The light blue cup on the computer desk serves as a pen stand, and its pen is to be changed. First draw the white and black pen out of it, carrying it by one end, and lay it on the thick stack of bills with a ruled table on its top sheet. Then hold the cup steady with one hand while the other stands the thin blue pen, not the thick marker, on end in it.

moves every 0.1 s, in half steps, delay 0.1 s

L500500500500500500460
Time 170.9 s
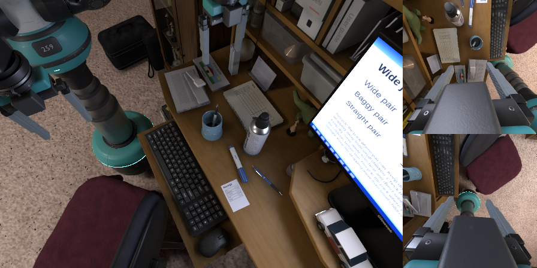C562 R423603311501600499412500453080e356555311 L507602361499600500412499453080e484559421

L500508498504504501460
L497520496512510500460
L495532495520514500464
L493538493527518501500
L494542491529520503500
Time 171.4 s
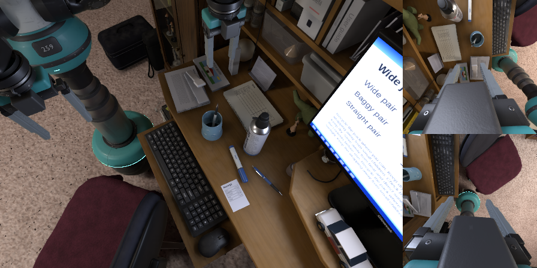C562 R423603311501600499412500453080e356555311 L507607360499599511408504461045e484558417

L494544491529522501500
L494544491527522501500
L494542491527520501500
L494542491529520501500
L494542491529522501500e486510435
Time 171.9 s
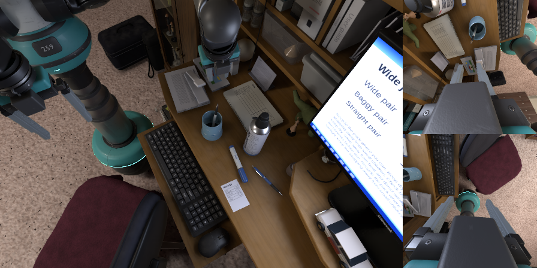C562 R423603311501600499412500453080e356555311 L505619358502593537402510481032e483559400

L497540492529522501500
L497540492527522501500
L497542492529520501500
L497540492529520501500
L497538492529522501500
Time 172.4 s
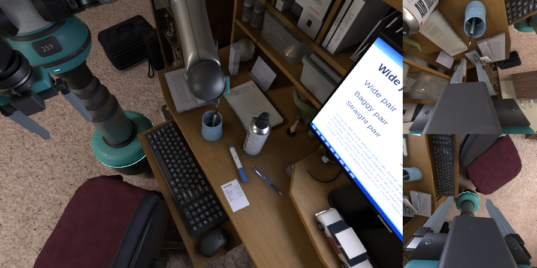C562 R423603311501600499412500453080e356555311 L504630356511579560401510504032e479565383

L499538494527522501500
L499540496527520501500
L499540496529520501500
L502538498529522501500
L502538500527522501500
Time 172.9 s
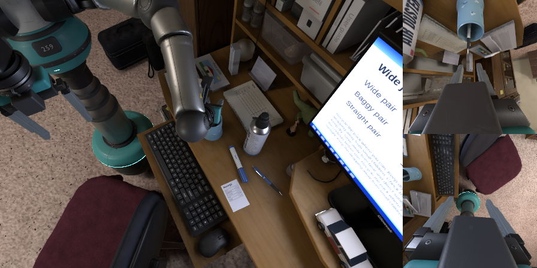C562 R423603311501600499412500453080e356555311 L504642354525559576404504528032e471579367

L503532504525518502500
L503524504518514501500
L503516504512510500500
hold
hold
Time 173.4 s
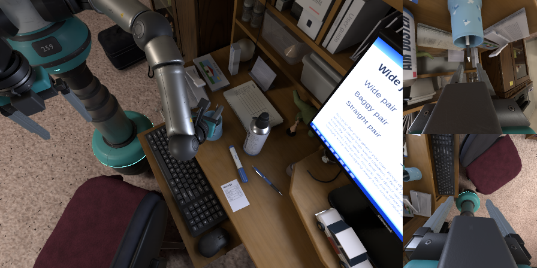C562 R423603311501600499412500453080e356555311 L505648355533548581408498539032e467586363

hold
hold
L503518506
L506536513e508526509
L509542515e510538510
L506536513
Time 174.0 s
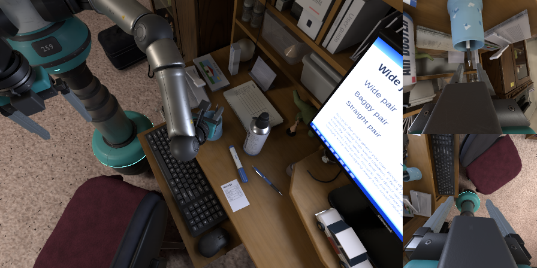C562 R423603311501600499412501453080e356555311 L505651357534548581408498539032e468589363

L504524509
L503514506
L502508502
hold
hold
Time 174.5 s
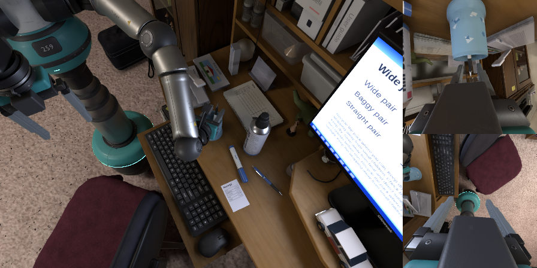C562 R423603311501600499412500453080e356555311 L507657359534548581408498539032e469594365

L498500500500500500468
hold
L500498500
hold
hold
